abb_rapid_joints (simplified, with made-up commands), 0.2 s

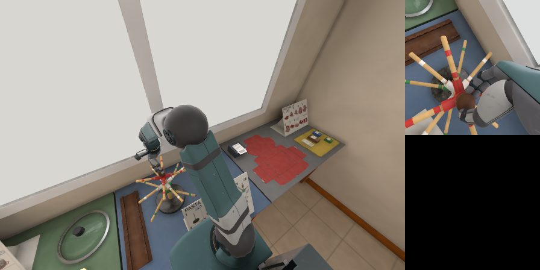R joints -16 27 105 48 -1, 479 136 333, -58 -18 -79, 76 23 -61, 30, tips 15 25 124, 24 69 125, 7 69 125. Torso joints 768. Base. Camera 14 133 966, 65 -35 -67, -48 -88 0
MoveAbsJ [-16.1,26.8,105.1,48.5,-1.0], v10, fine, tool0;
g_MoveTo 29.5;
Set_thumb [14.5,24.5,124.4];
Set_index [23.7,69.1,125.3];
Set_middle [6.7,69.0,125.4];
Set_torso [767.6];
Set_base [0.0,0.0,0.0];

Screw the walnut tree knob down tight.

MoveAbsJ [-14.2,24.9,108.2,47.0,26.5], v80, fine, tool0;
g_MoveTo 14.9;
Set_thumb [16.2,33.2,122.8];
Set_index [23.2,65.1,124.2];
Set_middle [6.6,64.5,124.2];
